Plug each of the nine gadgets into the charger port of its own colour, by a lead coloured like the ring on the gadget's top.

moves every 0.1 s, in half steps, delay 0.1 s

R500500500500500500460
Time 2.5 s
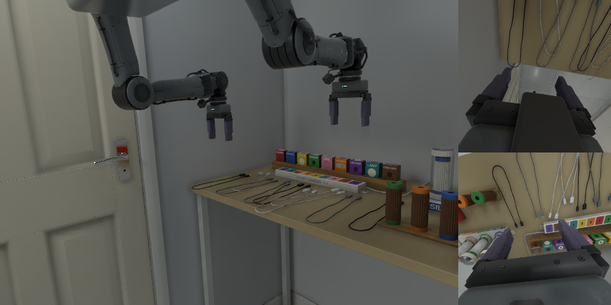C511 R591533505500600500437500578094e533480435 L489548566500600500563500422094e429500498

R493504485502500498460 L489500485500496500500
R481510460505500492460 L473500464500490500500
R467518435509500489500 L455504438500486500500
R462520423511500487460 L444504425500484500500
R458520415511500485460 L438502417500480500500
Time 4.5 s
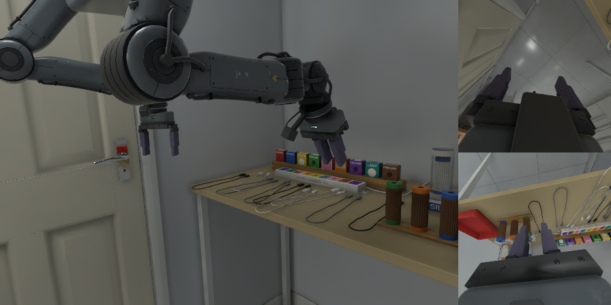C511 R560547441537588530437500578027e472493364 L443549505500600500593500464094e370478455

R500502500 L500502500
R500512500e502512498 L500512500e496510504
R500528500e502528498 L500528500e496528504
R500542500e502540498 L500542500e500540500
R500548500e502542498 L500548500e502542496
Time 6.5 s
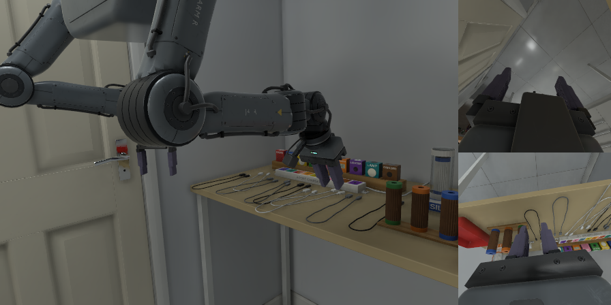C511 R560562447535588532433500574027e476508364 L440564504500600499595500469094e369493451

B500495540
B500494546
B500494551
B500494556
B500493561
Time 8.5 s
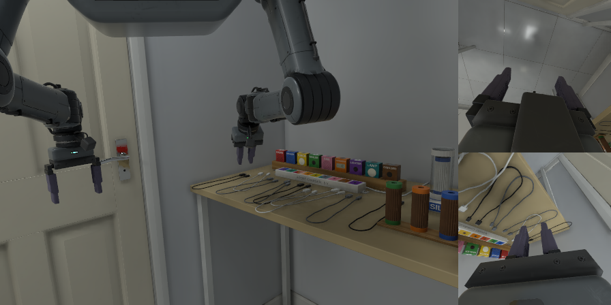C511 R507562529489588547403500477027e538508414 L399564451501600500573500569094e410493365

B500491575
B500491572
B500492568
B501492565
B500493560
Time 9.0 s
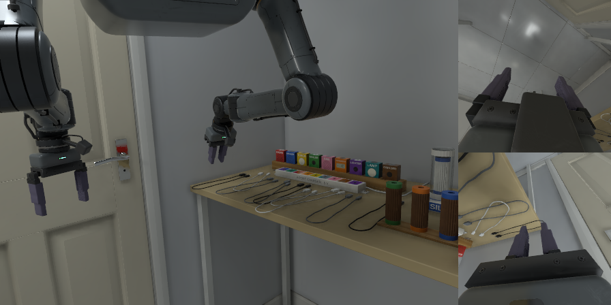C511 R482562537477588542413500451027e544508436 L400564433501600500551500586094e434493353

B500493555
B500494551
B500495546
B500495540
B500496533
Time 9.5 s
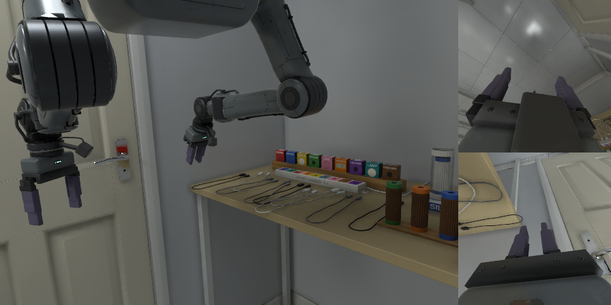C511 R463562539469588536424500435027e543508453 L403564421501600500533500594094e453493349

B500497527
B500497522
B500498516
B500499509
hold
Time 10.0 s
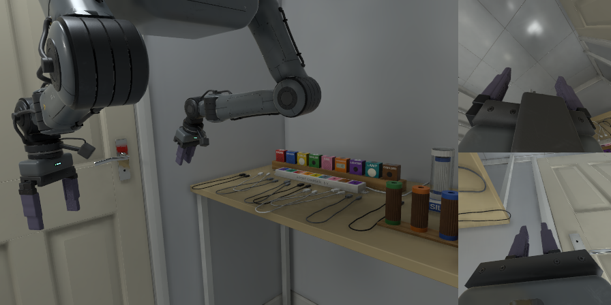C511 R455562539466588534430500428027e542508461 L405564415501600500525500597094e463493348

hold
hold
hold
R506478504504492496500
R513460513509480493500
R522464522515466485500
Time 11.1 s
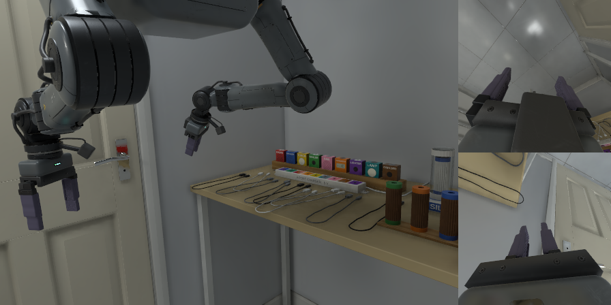C511 R463555546468586539468529410027e553505472 L405564415501600500525500597094e463493348

R554498548530458470500
R558500553533462468500
R562500559533466466500
R568502561531470464500
R571504564529474462500
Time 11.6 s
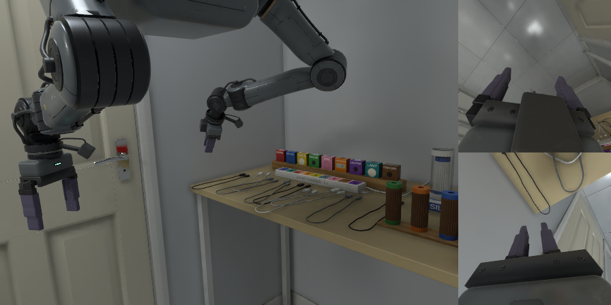C511 R478554560475581553515557419027e572490493 L405564415501600500525500597094e463493348

R573508566527478460500
R575512568525482456500
R575516568522486452500
R573522568516492449500
R571528566512494449500
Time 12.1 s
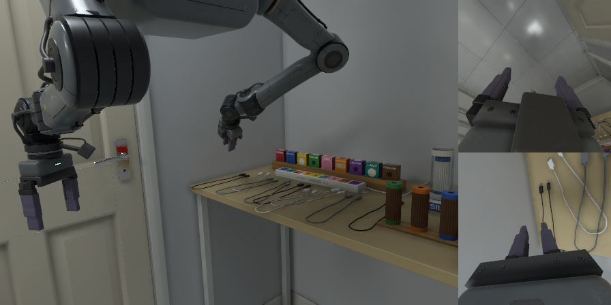C511 R499557579494573568554560441027e576478511 L405564415501600500525500597094e463493348

R568538561508496446500
R562548555502498444500
R554558550496500444500
R549568544492500445500
R539576537490500451500
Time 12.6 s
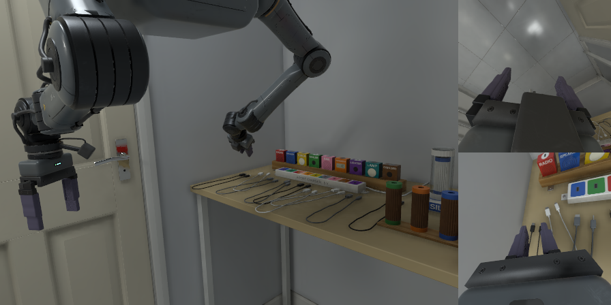C511 R516569595527564572580527446027e565482524 L405564415500600500525500597094e463493348

R530578528491500461500
R519568517494500477500
R511554509
R506530502
R502510500
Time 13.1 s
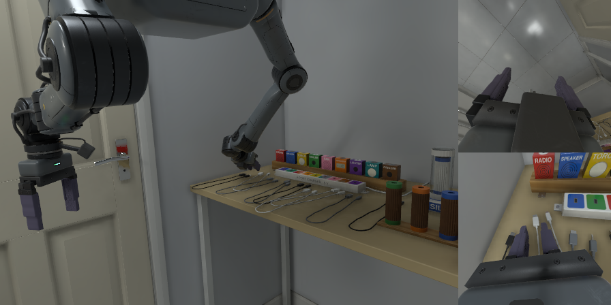C511 R524587603545557569584500446027e549493526 L405564415500600500525500597094e463493348

hold
hold
R513504517
R525508534e494506496
R525510538e488510495
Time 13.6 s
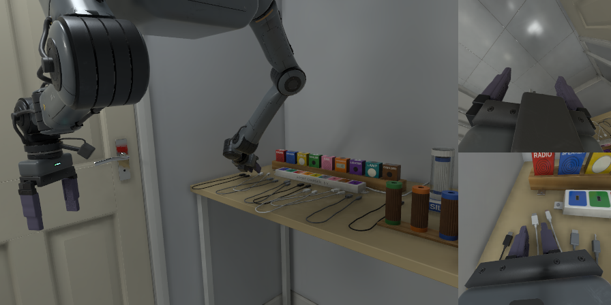C511 R525589604544557569584500446027e548494526 L405564415501600500525500597094e463493348

R520516530
R511520519
R507516511
hold
R500502500
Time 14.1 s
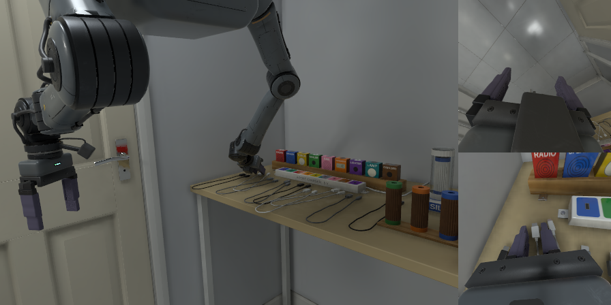C511 R530593611545557569584500446027e543497526 L405564415501600500525500597094e463493348

hold
hold
R500500500500500500473
hold
hold
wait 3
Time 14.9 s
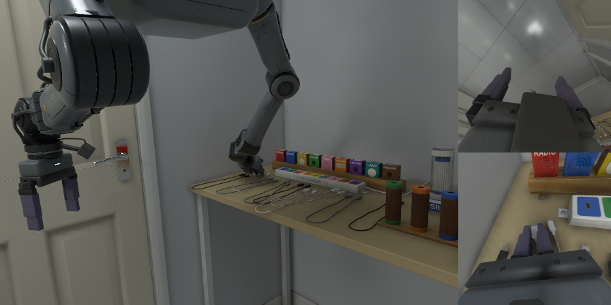C511 R530593611544558569584500446015e543497526 L405564415501600500525500597094e463493348

R500496500
R500472496498504504500
R501446492495510508500
R507432490489526515500
R511432489484540523500e542490475
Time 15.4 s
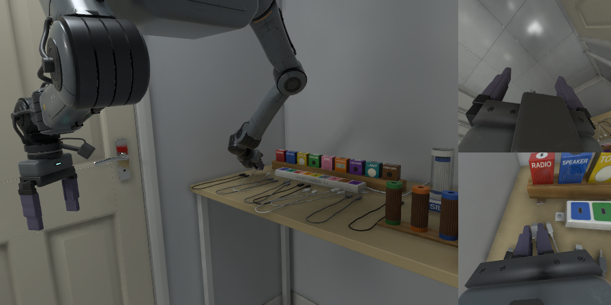C511 R530586610546561564580502441015e549493525 L405564415501600500525500597094e463493348

R515440489484548529500e517514461
R523450490484552529500
R529462484486554529500
R531470482490554527500
R533476483494554528500
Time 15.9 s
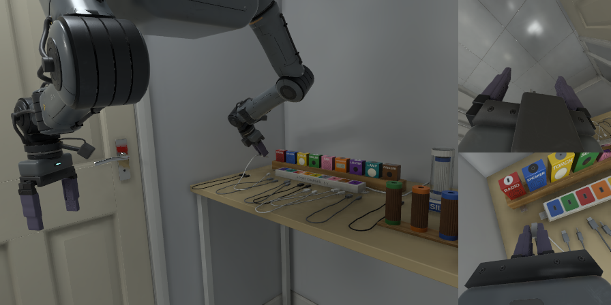C511 R536571606549582531543508410015e551499514 L405564415501600500525500597094e463493348

R535480483498554530500
R536486481504554530500
R538492479508552531500
R538496479510548533500
R538498479513546535500
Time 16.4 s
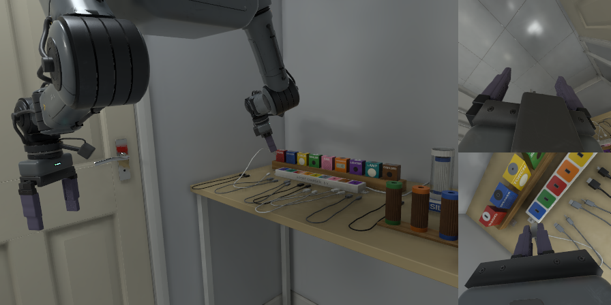C511 R545567601532594511492515401015e538508506 L405564415500600500525500597094e463493348

R538502481517544537500
R538506481519542540500
R535510483521538542500
R533514483521536544500
R531518484521534546500
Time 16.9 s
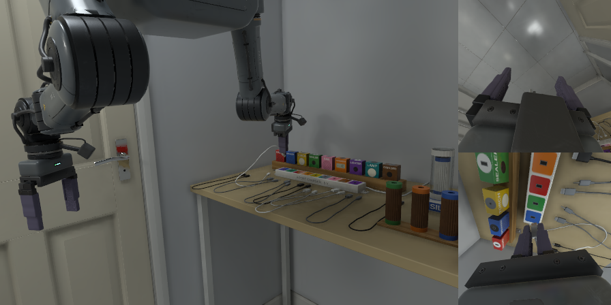C511 R555569596500598521448518416015e518513502 L405564415500600500525500597094e463493348

R529524484520532548500
R527530486520528548500
R523538488518524548500
R517542493512516533500
R512540497507508517500
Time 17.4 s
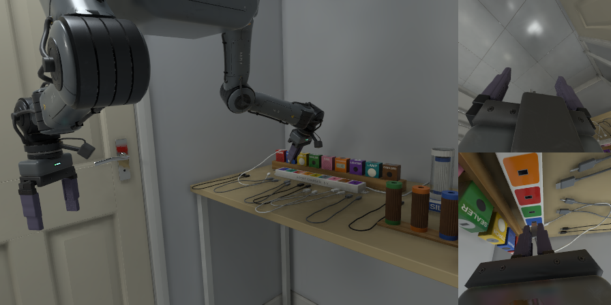C511 R562577592466584543424503435015e506506522 L405564415501600500525500597094e463493348

R508526497502504506500
hold
hold
hold
R500502500
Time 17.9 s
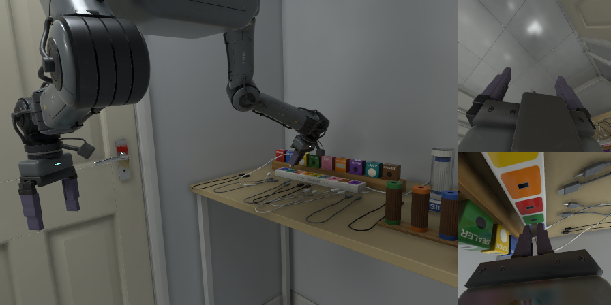C511 R563582592464582545422500437015e511505524 L405564415501600500525500597094e463493348

R500502500
R500504500
R500508500
R500510500
R498508498
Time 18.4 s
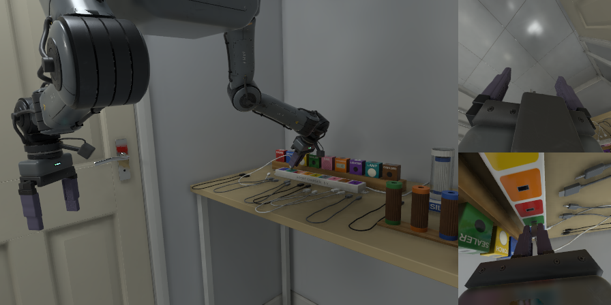C511 R563583592464582545422500437015e512505524 L405564415501600500525500597094e463493348

hold
hold
R500502500
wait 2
R496508496498500500500
R494514494
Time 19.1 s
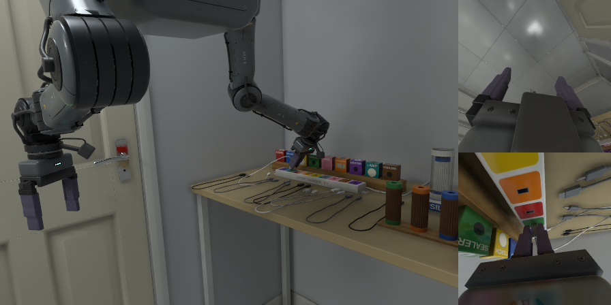C511 R563584592464582545422500437015e512505524 L405564415501600500525500597094e463493348

R491518491496500500500
R489522491
R489524489
R489524489
hold
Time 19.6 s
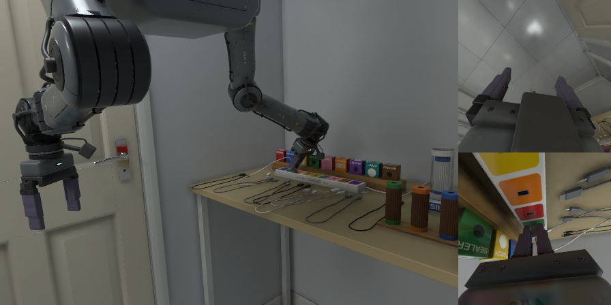C511 R563585592464582545422501437015e512505523 L405564416501600500525500597094e463493348

hold
R494508494
R498498498498498500500
R500496498
hold
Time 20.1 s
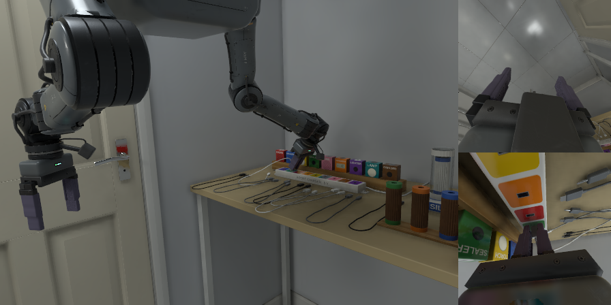C511 R563586592465582545422501438015e512505523 L405564415501600500525500597094e463493348

hold
R500500500500500500500
hold
hold
hold
R500500500500500500512
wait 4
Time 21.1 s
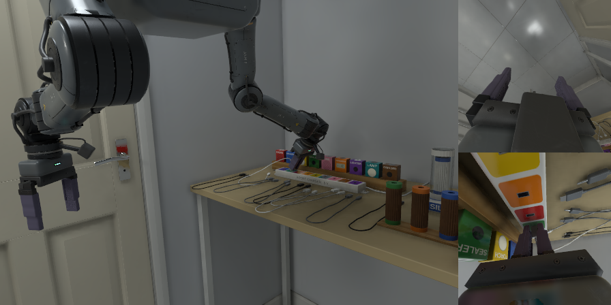C511 R563586592465582545422501437016e513505523 L405564415501600500525500597094e463493348

hold
R500498500
R505476492500498500500
R509446485500496498500
R509430483499488482500
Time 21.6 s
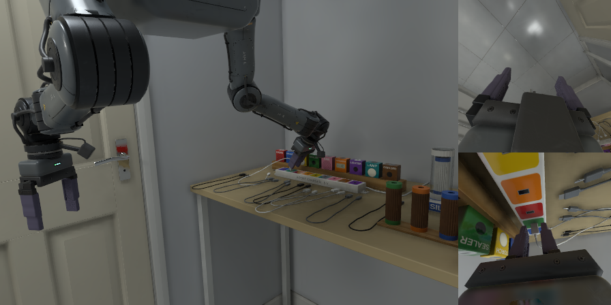C511 R563582591465582544423501437027e512505523 L405564415501600500525500597094e463493348

R501426488497476464500
R490434495496468454500
R486446501496466452500
R484458505496464452500
R479464506496462452500
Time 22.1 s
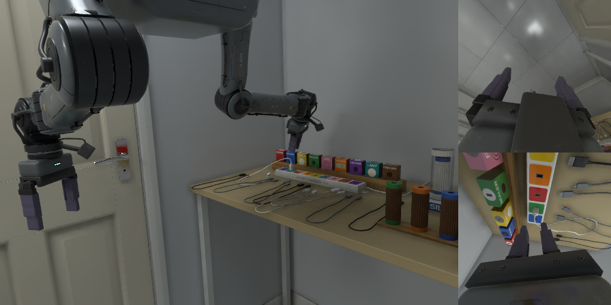C511 R562564589487593535445523420027e503510512 L405564415500600500525500597094e463493348

R475472508496462452500
R473478510496462454500
R471484510495460456500
R471486510495458458500
R469492510495456460500
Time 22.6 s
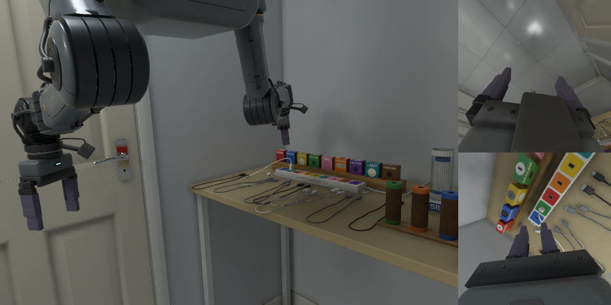C511 R555558591518593532492534406027e522515488 L405564415501600500525500597094e463493348

R467496512497454460500
R467502512499452462500
R467510512501452464500
R465516511503452464500e607432538
R465522511503450466500e596424557
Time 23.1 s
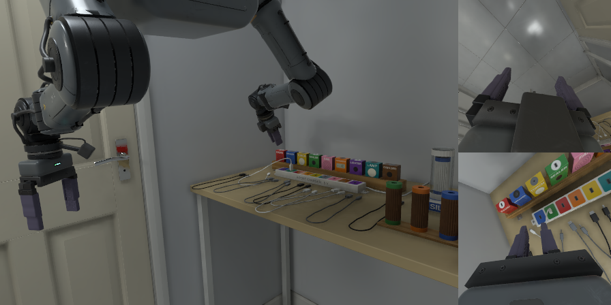C511 R546558594536583543544526414027e556503486 L405564415501600500525500597094e463493348

R465534509504450468500e580416578
R469542508508450469500e557414597
R473556506510450469500e521440590
R478568504512452471500e485486565
R480576504512456473500e463520539
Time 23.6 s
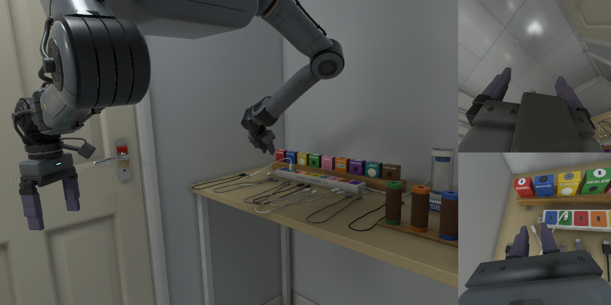C511 R538570597534568565583510446027e574483508 L405564415501600500525500597094e463493348

R484582505512462475500e450540524
R489572507509476485500
R494556506504490494500
R498534502
hold
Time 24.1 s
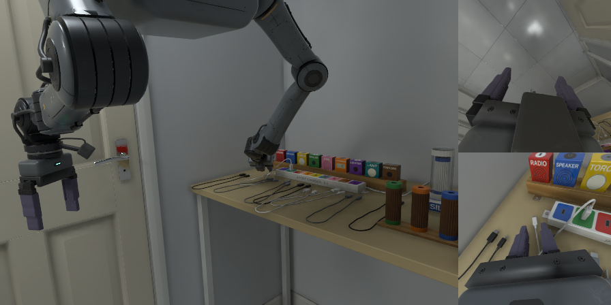C511 R536588599527557578595500467027e562491513 L405564415500600500525500597094e463493348

hold
hold
R506504521500500502495
R515508539
R515512543
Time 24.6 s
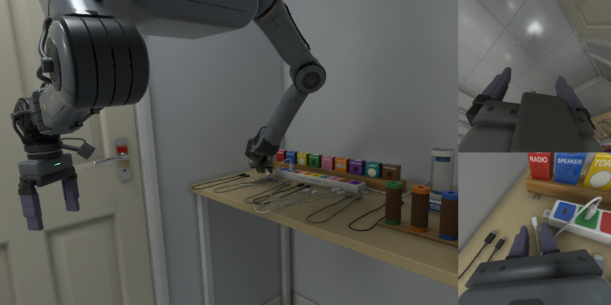C511 R537589601526557578595500467027e561493514 L405564415501600500525500597094e463493348

R512516531498500500500
R507518519
R505516512
R502510506
hold
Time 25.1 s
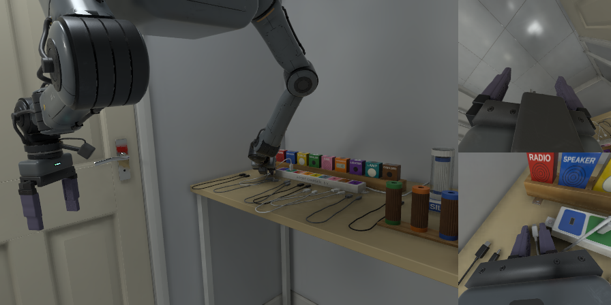C511 R539593608527558577595500467022e556495516 L405564415501600500525500597094e463493348

hold
hold
R500500498500500500478
hold
R500500500
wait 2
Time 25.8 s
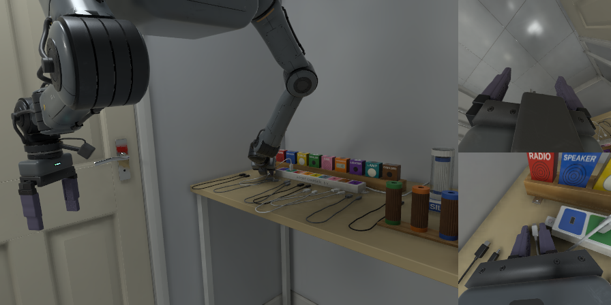C511 R539593608526558577595500467021e556495516 L405564415501600500525500597094e463493348

hold
R497490490
R492470471
R495444460500508504500
R503420458497524512500
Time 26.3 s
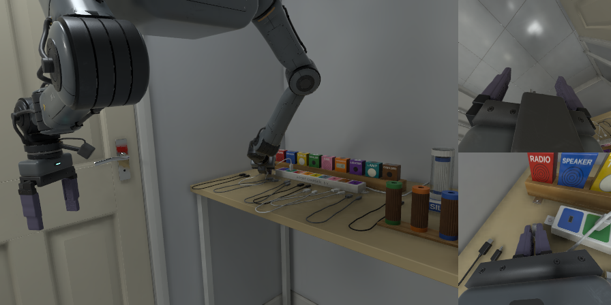C511 R538590605526558577595500467011e559493515 L405564415501600500525500597094e463493348

R508406469494538520500
R516404479494544524500e547472461
R525410488496546526500e531496440
R535420493498548526500e510522427
R540428497500550528500e486542421
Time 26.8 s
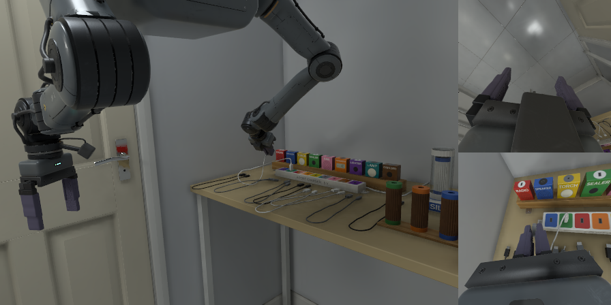C511 R541567597538567564578514439011e573485506 L405564415501600500525500597094e463493348

R542440497502548530500e464556423
R546450498504548530500e443564431
R550460498506546533500e422568444
R552470498505544535500
R556476498507544537500
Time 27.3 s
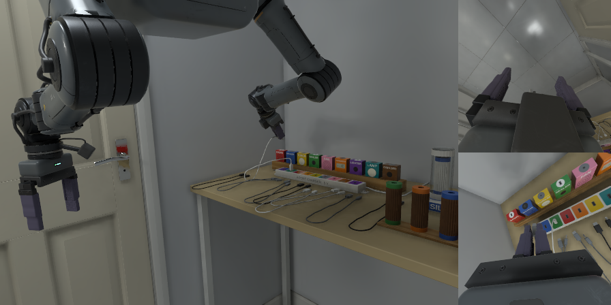C511 R553551596542578546536532412011e560501486 L405564415501600500525500597094e463493348

R556484498509542539500
R556490496509540541500
R557496494509538543500
R554500496509536545500
R554504496507534545500
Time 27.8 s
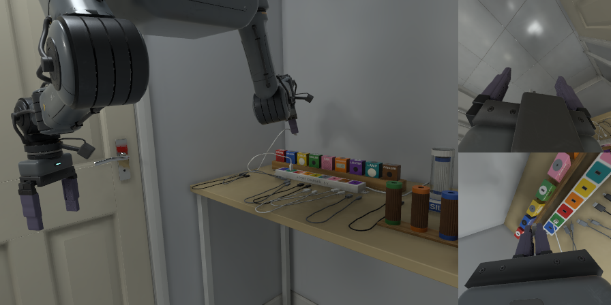C511 R568548595524589539486543411011e525515489 L405564415500600500525500597094e463493348

R552508496506532547500
R550510496506530549500
R544516495504528550500
R540520495502526550500
R538526497500526552500
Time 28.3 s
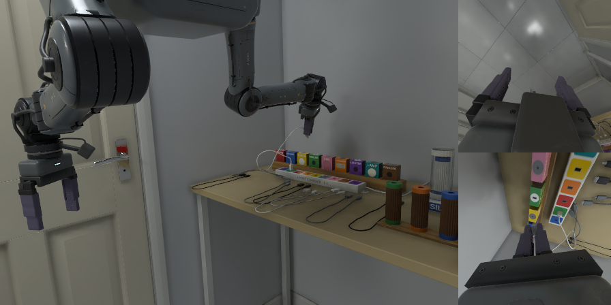C511 R580551594493591541443531423011e511507519 L405564415500600500525500597094e463493348

R532536498498524550500
R528548498499520544500
R520554498498514532500
R512550499
R504536500
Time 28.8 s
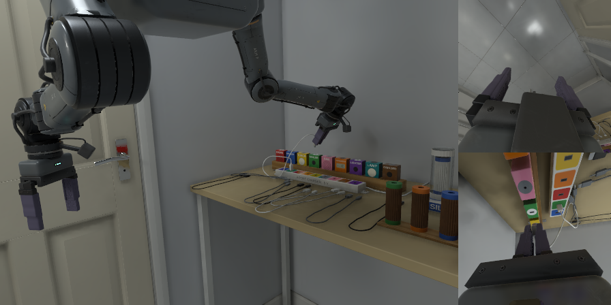C511 R588562593464582545423501437011e528498531 L405564415501600500525500597094e463493348

R500518500
R502504500
hold
hold
hold
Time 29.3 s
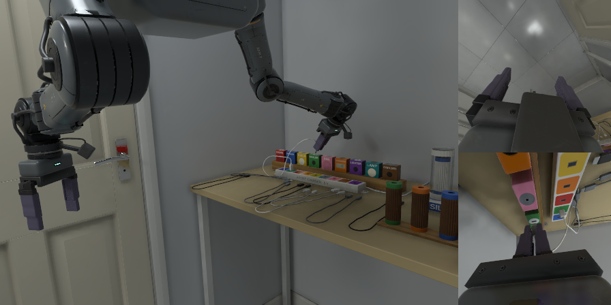C511 R589567594464582545422500437011e531498530 L405564415501600500525500597094e463493348

R498504500
R498508500
R498510500
R500508500
R500508500
R498512498
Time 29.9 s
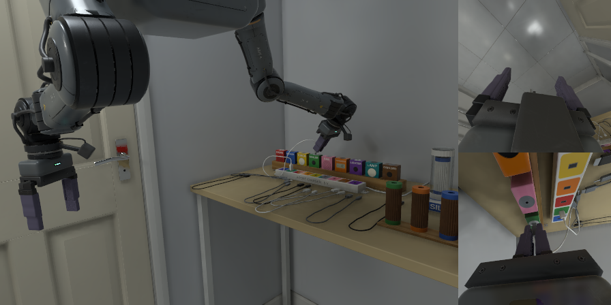C511 R589568594464582545422500437011e531498530 L405564415501600500525500597094e463493348

R494516496498500500500
R490522495
R488526493496500500500
R486528493
R485528493
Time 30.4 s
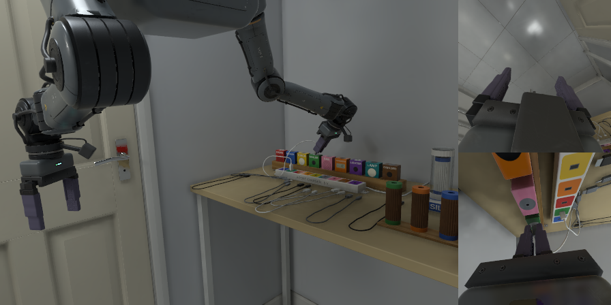C511 R589570594463581545422500437011e532498530 L405564416501600500525500597094e463493348

R485526493
R485528493
R486526493
R492516495496500500500
R496506498
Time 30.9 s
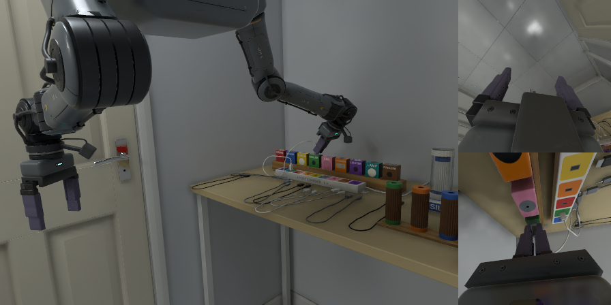C511 R589570594463581546422500437011e532498529 L406564416501600500525500597094e463493348

R498504500498500500500
hold
hold
R500500500500500500500
hold
hold
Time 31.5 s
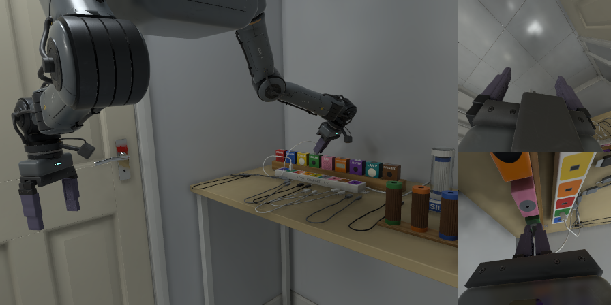C511 R589570594463581545422500437011e532498530 L405564415501600500525500597094e463493348

hold
R500500500500500500516
hold
hold
hold
hold
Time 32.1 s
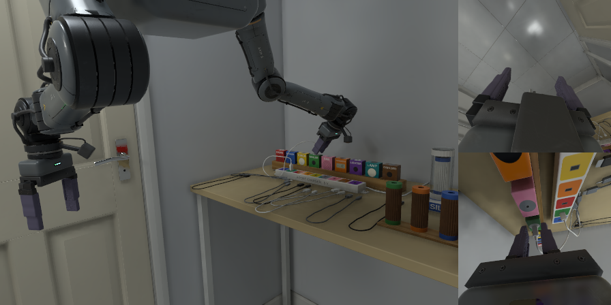C511 R589570594463581545422500437027e532498530 L405564415501600500525500597094e463493348

R503482492
R503458484498500500500
R479442488498500496500
R444436500498498494500
R415454510497496484500
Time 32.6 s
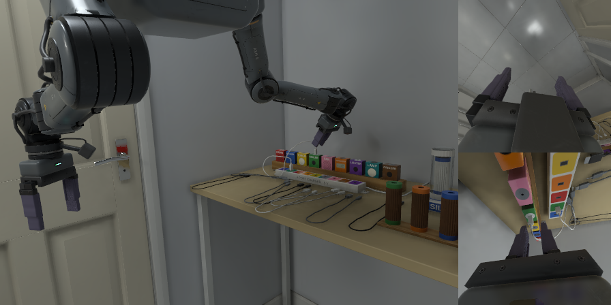C511 R586560591465582545422501437027e526499531 L405564415501600500525500597094e463493348

R402476517494492467500
R394492522493492461500
R394498524491492459500
R398504526489494461500
R398512524484496467500
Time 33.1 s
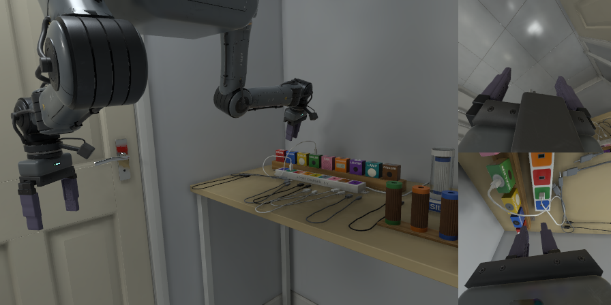C511 R559555597491592537430520432027e502509515 L405564415500600500525500597094e462493348

R394522522480496472500
R394534522474496476500
R404552519467496481500
R419566516463496487500
R437574511462496493500
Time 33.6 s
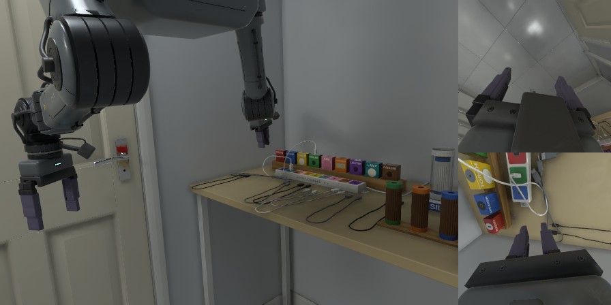C511 R532564602512598514437518424027e521513502 L405564415501600500525500597094e463493348

R455574509464496499500
R474564504474496502500
R488550501486498501500
R496532498
R500512500
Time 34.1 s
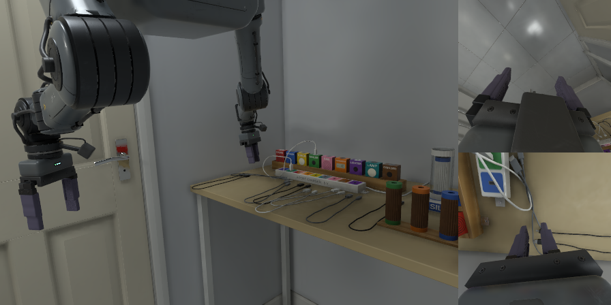C511 R523581603514599490440500420027e518506521 L405564415501600500525500597094e463493348

hold
hold
R502518496498500500506
R504534496
R506538496
R506538496
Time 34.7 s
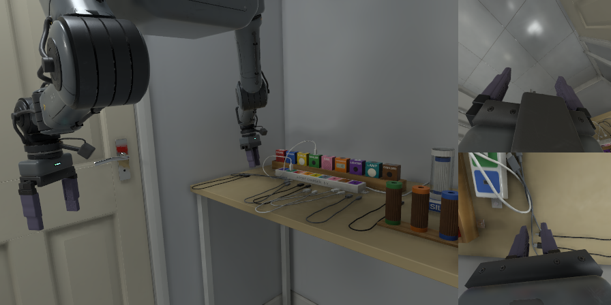C511 R524585603514598489440500420027e517505522 L405564415501600500525500597094e463493348

R506536496
R504532496
R504524496
R504516498
R502508500
